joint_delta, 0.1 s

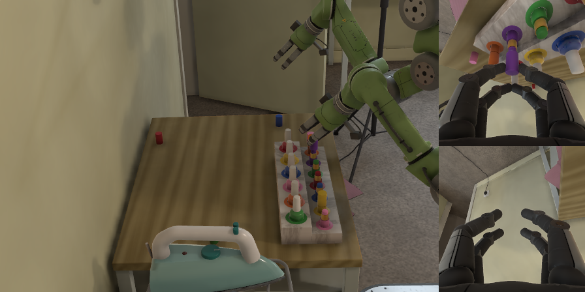R joints 51 -16 56 95 154 121 31, 432 -524 141, 56 -28 -78, 44 90 0, 29, tips 18 -22 147, 18 23 147, -18 22 146, -18 -22 146. L joints -42 -33 53 112 142 114 52, 384 -76 117, 47 -42 -78, 68 74 0, 15, tips 18 16 146, 18 -16 146, -18 -6 143, -18 6 143. Torso joints 653. Base. Camera 530 1343 946, 6 -85 -52, -100 -4 -5

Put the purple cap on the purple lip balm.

R500500500500500500500501t500500500i500500500m500500500r500500500 L500501469504520462520485t500487495i500519492m500508496r500492496 B500500500
